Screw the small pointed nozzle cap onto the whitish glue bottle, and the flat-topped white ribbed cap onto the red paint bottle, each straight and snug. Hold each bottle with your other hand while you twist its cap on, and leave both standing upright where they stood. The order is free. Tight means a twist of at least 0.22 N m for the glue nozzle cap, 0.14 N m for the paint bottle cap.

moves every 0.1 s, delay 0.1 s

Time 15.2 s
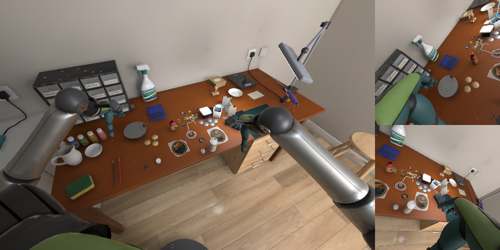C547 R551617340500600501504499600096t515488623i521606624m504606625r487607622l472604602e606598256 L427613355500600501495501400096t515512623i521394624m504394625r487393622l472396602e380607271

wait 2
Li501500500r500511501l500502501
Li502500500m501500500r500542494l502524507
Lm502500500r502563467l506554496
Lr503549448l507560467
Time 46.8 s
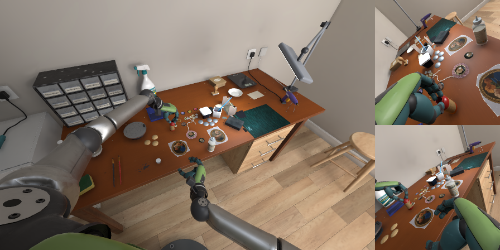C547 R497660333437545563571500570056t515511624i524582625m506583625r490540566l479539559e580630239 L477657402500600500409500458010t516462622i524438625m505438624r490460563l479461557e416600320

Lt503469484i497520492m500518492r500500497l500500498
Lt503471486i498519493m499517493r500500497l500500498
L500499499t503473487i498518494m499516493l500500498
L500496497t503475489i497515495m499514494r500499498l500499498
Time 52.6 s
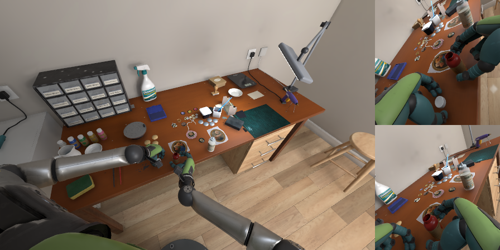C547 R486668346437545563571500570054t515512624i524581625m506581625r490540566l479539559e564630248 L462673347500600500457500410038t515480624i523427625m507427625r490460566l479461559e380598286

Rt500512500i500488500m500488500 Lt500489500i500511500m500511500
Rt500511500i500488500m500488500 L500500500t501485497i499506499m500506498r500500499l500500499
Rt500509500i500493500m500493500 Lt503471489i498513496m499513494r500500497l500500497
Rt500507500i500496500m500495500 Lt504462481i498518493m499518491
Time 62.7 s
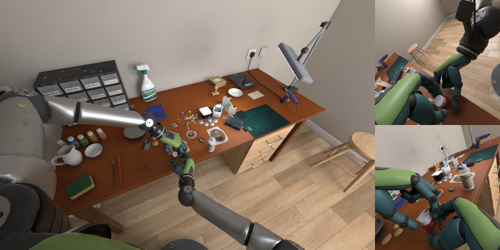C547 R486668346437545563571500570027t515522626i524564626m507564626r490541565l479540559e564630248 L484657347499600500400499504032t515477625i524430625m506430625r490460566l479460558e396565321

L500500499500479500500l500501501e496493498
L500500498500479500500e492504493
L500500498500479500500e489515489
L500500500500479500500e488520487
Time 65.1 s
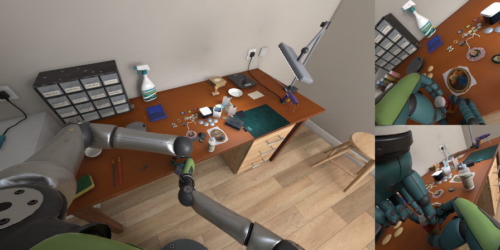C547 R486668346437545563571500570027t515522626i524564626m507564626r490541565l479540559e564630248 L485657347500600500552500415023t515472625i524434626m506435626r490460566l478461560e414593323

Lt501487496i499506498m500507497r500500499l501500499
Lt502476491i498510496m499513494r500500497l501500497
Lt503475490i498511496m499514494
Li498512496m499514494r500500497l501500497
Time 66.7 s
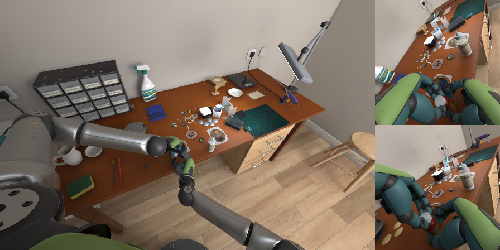C547 R486668346437545563571500570027t516522626i524564626m507564626r490541565l479540559e564630248 L484657346499600500459500409016t516469624i525437625m506438625r490458556l478459551e395580317

L499500500499536499500
L500500500499536499500
L500499500499532499500t500477491i497511496m500511495e501479506
L500499500500528499500t500480493i497510497m500510496e506477510
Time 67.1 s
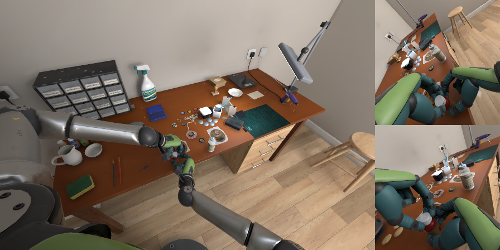C547 R486668346437545563571500570027t516522626i524564626m507563626r490541565l479540559e564630248 L484658346499600500421499439016t516469624i525437625m506438625r490457556l478459551e390572315

L500500501500526499500t499484495i498508498m500508497l500499500
L499500501500523500500t499483494
L499500501500522500500e507493507
L500500501500523500500i499509497e504505503
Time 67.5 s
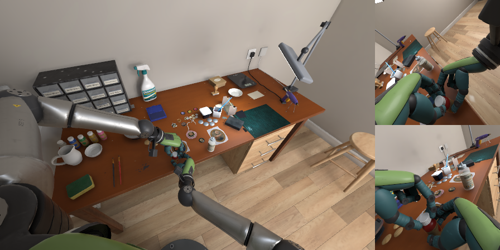C547 R486668346437545563571500570027t516522626i524564626m507563626r490541565l479540559e564630248 L484658347500600500403500474017t516469624i524437625m506438625r490457556l478458551e393564320

L500500500499527500500t497483494m500509496e504514501
L500500499499530500500t497480493i498511496m500510495
R500500500499499500500 L501500499499528500500t498479493
L502499499500522499500t499478492m500511496
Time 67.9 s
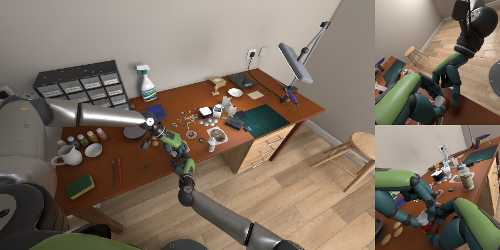C547 R486668346437545563571500570024t515523626i524564626m507562625r490541565l479540559e564630248 L484658347499600500402499519017t516469624i523437625m506438625r490457556l478458551e396568321

L501499499500513499500t499473490i499512496m500512495
Lt500469487i498515495m499514494
R498500501 Lt500468486m499515493
Lt500470488i498514495m499514494
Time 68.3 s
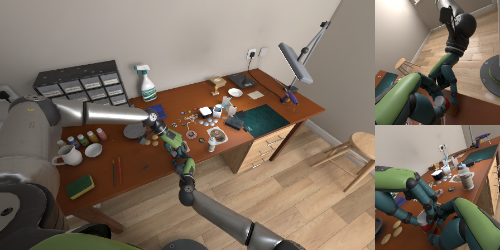C547 R486668346437546563571500571023t514524625i524564626m507561625r490541565l479540559e565630248 L484657347500600500406500534016t515469624i524438625m506438625r490457556l478458551e398570322

Rt501504499 Lt499474490i498512496m500513495
Rt500502500i500499500 Lt499476491i498511496m500512495
Rt500499500i500501500 L501500499500501500500t499478492i498509496m500510495
Rt500499500m500501500 Lt499479493i499509497m500510496
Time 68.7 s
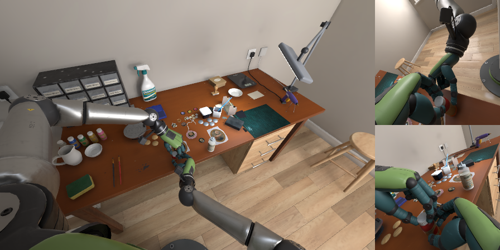C547 R486668346437546563571500571024t515524625i524564626m507561625r490541565l479540559e565630248 L484657347500600500406500534016t515469624i523438625m506438626r490457556l478458551e398570322

Rt500498500i500501500m500503500
Rt500498500i500502500m500503500 Lt500476491i499511496m500512494
Rt500496500i500505500m500506500 Lt501482494i499508497m500510495
Rt501492499i500510499m500513500r500500501 Lt502485496i498506498m500509496
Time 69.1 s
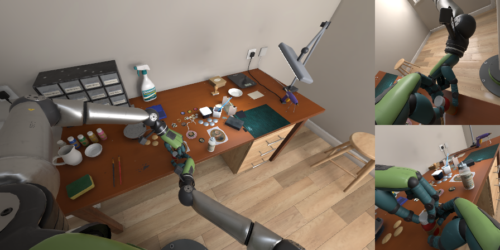C547 R486668346437546563571500571030t514521625i524567626m507564625r490541565l479540559e565630248 L484657347500600500406500535016t512469624i524438625m506437626r490457556l478458551e398570322

Rm500513500l500500501 Lt503483495i498507498m500511496
Rt500498499m500507500 Lt504481494i498508498
Rt500502500
hold
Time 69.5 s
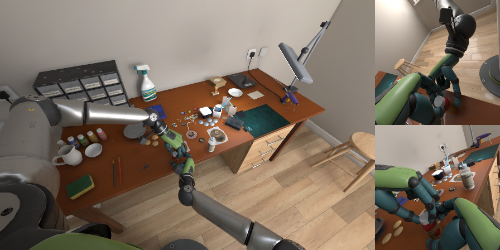C547 R486668346437546563571500571047t515515624i524576625m507577625r490541565l478540559e564630248 L484657347500600500406500535017t513469624i524438625m506437626r490457556l478458551e398570322

hold
L500500501499500499500t502483494
L499500501497500499500
Rl501499500 L499501501495500498500
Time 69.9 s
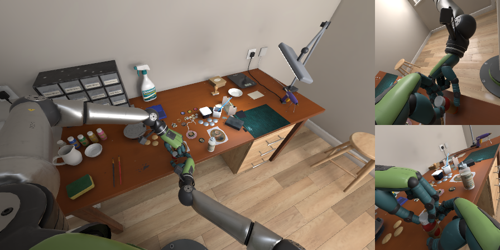C547 R486668346437546563571500571045t515517625i524576625m507577625r490541566l478540559e564630248 L484657347501600499406501535017t513469624i524438625m506437626r490457556l478458551e398570322

L500501501494499497500t503482494
L500500501495500497500t503480494i498509497m500511495
hold
Lt503479493
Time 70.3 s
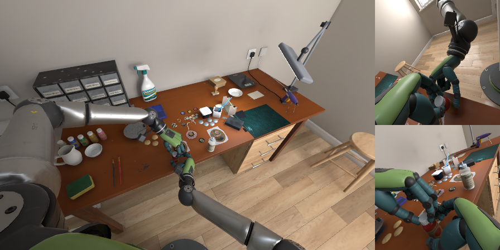C547 R486668346437546563571500571045t515517625i524576625m507577625r490541566l479539559e564630248 L484657347504600491406507534017t514469624i524438625m507437626r490457556l478458551e399572322

Lm499511495
Rt500503500i500499500m500498500 Lt502483494i499508497m499509496
R499500500t500508500i500493500m500493500 Lt500493498i500503499m500504499
R498499499t500513500i500488500m500488500 Lt499500500i500499500m501500500
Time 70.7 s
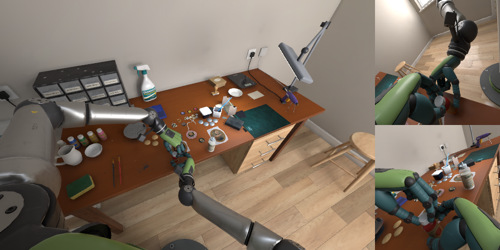C547 R486668346437546563571500571042t515518625i524575625m507575625r490541566l479539559e564630248 L484657347504600491406507534017t515469624i524437625m506438625r490457556l478458551e399572322

R498499499t500506499i500494500m500495500 L500500499t500501500m501499500
Rt501511497i499499499m499498498r500500499l500501499 Lt500501500i499498500m500498500
Rt503525491i498493497m499492495r500500497l500500498 L500500499t500502500i500498500m500498500
Rt505537484i498485495m499485493l501500497 L500500499500499500500t500504500i500496500m500495500
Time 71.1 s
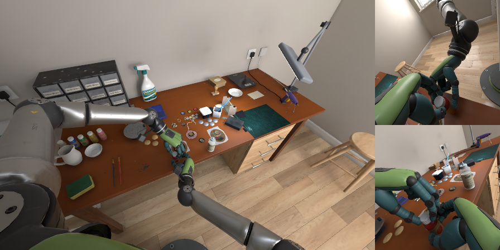C547 R485668346437546563571500571027t514527624i524569625m506569625r490541565l479539559e564630248 L484657347504600492406507534022t515472624i523435625m507435626r490457556l478458551e399572322

Rt505533485i498484495m500484493r500500497l501500497 L500500499501489501500t500505500i500495500m500493499r500500503l500501501
Rt504535485i498480494m499480493r500500497 L499500499502476503500i500496500r500502506l500502503e487488493
R500500500i498479494l500500498 L499499500502474503500m499498500r500504505l500502505e488485494
Rm499480492r500500497l500500498 L501499500502479502500m499501500r500502505l501501503e493485497
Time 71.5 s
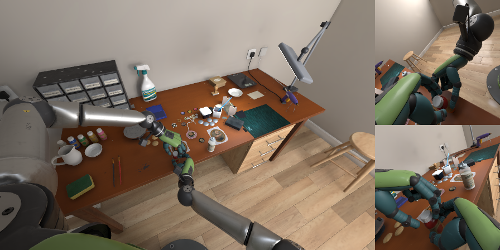C547 R485668346437546563571500571024t515529623i523568625m505568624r490540561l479539555e564630248 L484658346503600494401504512033t515477624i523430625m507428625r490458560l478459553e396570321

Rt504536484l500500498 L500500499502481502500r500499503l501502503e497486500
R500501500 L500499499502482502500m500501500r500499503l501501503e498486501
Ri498481493r500501498l500501498 L500499499501483501500r500500502l501501503
L500500499501483501500e497497498
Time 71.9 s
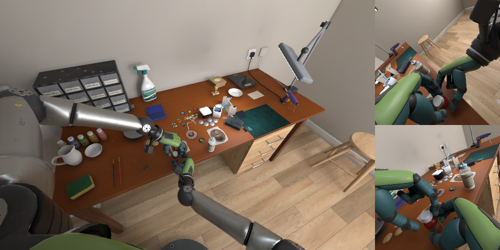C547 R485668346437546563571500571024t515528624i524568625m505568625r490540559l479539553e564630248 L484657346502600498401501484032t515477624i524430625m506429625r490459565l479461557e394564320

L500500498501482502500r500501501l500500501e493508494
Rm500482492r500501499l500501499 L500500499501481502500l500499501e492515491
L500499501502484501500
hold
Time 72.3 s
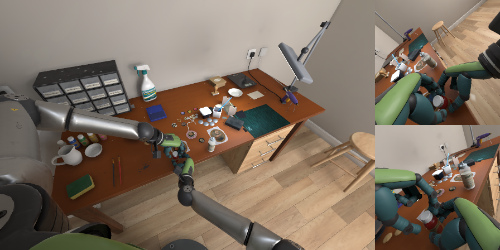C547 R485668346437546563571500571024t515528624i524568625m506568625r490542557l478541551e564630248 L484657346500600499409500458032t515477624i524430625m506429625r490460566l479461559e392566318

Rr499501499l500501499 L500500501500498500500
hold
hold
L501501501t500494500i500505500m500505500
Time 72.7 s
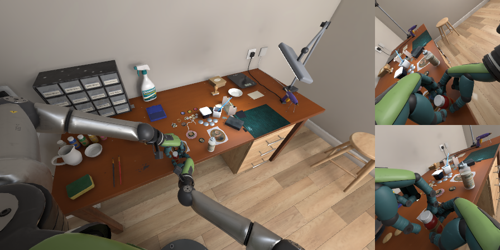C547 R485668346437546563571500571024t515528624i524567625m506568625r490543556l478542551e564630248 L484657346500600500411500455032t515477624i524430625m506429625r490460566l479461559e391567317

L502501503t500490500
Lt500495500i500505500m500505500
Lt500496500i500505500m500505500
Lt501500500i500503500m500503500
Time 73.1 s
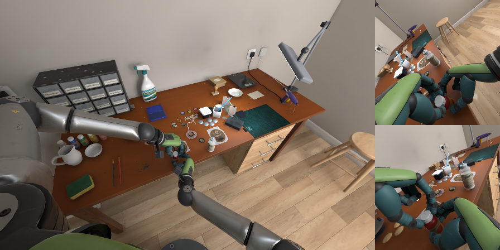C547 R485668346437546563571500571024t515528624i524568625m506568625r490543556l478542550e564630248 L485657347500600500411500455021t515471625i524435625m506435626r490460566l479461559e392567317

Lt502485495i499506498m500506497r500500499l500500499
Lt504469487i498513495m499512493r500500497l500500497
Lt504462482i497517493m499516492
Lt504463482i497519493m499517492r500500497l501499497
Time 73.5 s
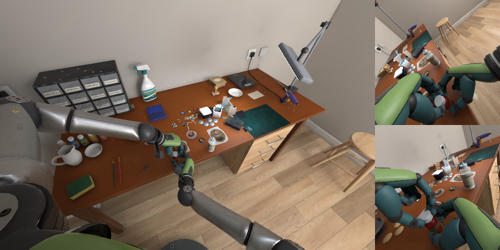C547 R485668346437546563571500571024t515528624i524568625m506568625r490543556l478542550e564630248 L484658347500600500411500455016t515468624i524436625m506437624r490460564l479461557e392567317

Lt505463481i497520492m500518491r500500497
L501500500500501500500t505464482m500518492r500500497l501499498
L501500500500507500500t505465483i497519493m501516493r500500497l500500498
L500500500500514500500t504467484i497518493m501515493l500500498
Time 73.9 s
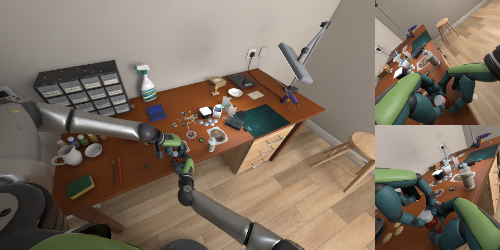C547 R485668346437546563571501571024t515528624i524568625m506568625r490543556l478542550e564630248 L485658347500600500410500457015t515467624i524436625m505438624r490460560l479460554e392567318

L500500500500519501500t503469486i497517494m501514494r500499497l500500498
L500499500500521501500t501472488i498516495m499513495l500499498
L500499501500521500500t499474489i498515495m499511495e505500504
L500500500500520500500t497475490i498514495m499509496r499499499l500499499
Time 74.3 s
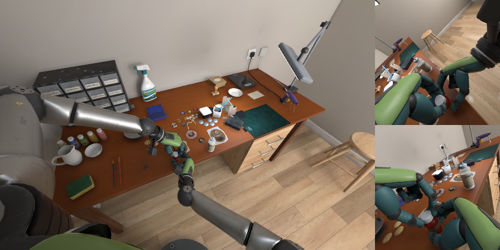C547 R485668346437546563571501571024t516528624i524567625m506567624r490543556l478542550e564630248 L484657347499600500401499483016t519468624i524436626m506438625r490459557l479459552e395562321

L500500499500519500500t496477491
Rt502537484r500501500 L501500499500512499500r500499499
Lt496475490i498516495r500498499
Lt496472488i498517494m501510495
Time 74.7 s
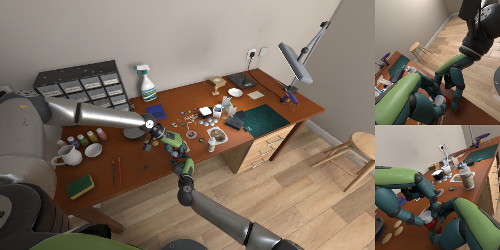C547 R485668346437546563571500570024t516528624i524567624m506567624r490543556l478542550e564630248 L485658347500600500400500505016t519468624i523435625m505439624r490458556l478458551e396566321

Lt496471487m501511495
Rt501532487i498484495m499486494 Lt495472488i498516494
Rt500514496i499493498m500494498 L500500500500494501500t494478492i499513496m500507497e501493502
Rt500499500i500501500m500501500 L500500500500485501500t492482494i499510497m500505498e501487502
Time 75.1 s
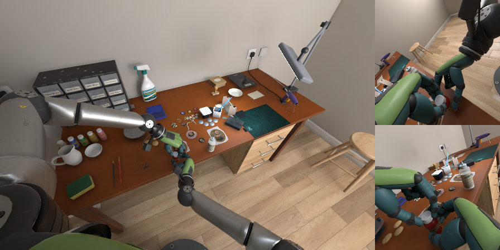C547 R485668346437546563571500570025t516527624i524567624m506567624r490543556l478542550e564630248 L485658347500600500400500503016t519468624i523435625m506438624r490457556l478458551e396566321

Ri500501500 L500499499500481500500t492485495i499509498m500504499e499489500
Rt499499500i500502500m500502500 L500500499500480500500t495491497i499505498m500502499r500499498l500499498e495499496
Rt499499499i500501500m500503500 L501500499500481500500t500495499i500503499m500503499r500499499l500500499e492509492
Rt500497499i500504500m500505500 L501500500500487500500t503496499i500502499r500500501
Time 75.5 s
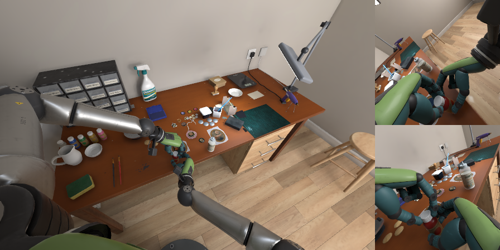C547 R485668346437546563571501571030t516524624i524570625m506569624r490543556l478542550e564630248 L485658347499600500403499475017t510468624i524437625m506435626r490456555l478458550e395562321

R501499499t500488500i500511501m500510501r500500503l500499501 Lt505491498i499504499m500506498l501501502
R506495494i500511501m500510501r500498506l501498505 Lt504486496i499506498m500508497
R513488488t499493500i500506500m500506500r501496505l501497505 L500499500t503484495i499507498m500508497l500500501
R520478480i499500500m500502500r500498505l501499505 L499495503t503483495i499508498m500508497r500500499
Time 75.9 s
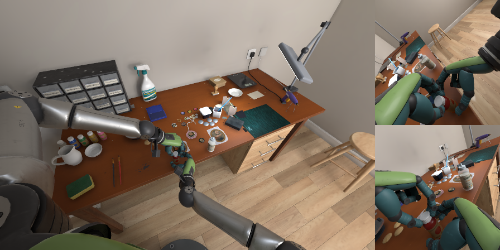C547 R487666344437546563571500571051t515514624i524581625m506579625r490542560l478540554e566630247 L485657347499600500405499467017t513469624i524437625m506436625r490457557l478459551e393565319

R524469476i500499500r500499504l500500504e537495488 L499492507500499500500l500500499
R522466479r500501503e534493491 L499491511500497500500
R516469485r500500502e525493494 L498491517500496500500t502487496i498507498m500507497
R508482492l501500501 L495493528500494500500t502488496
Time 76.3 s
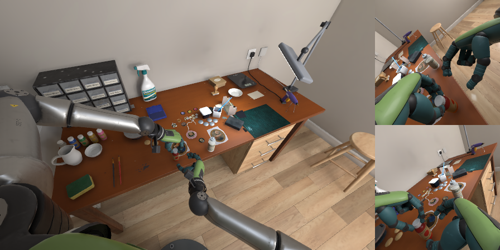C547 R496653335437546563571500571052t515513624i524580625m506580625r490540565l478540558e580628242 L484654350499600500406499465017t514468624i524436625m506436625r490457556l478459551e393563319

L494495538500491500500i498506498m500506498
R500500500 L494497544500490500500
L493498545501490500500t502485495i499508497m499507497
L493499545501490500500t502483494i499510497m499509496
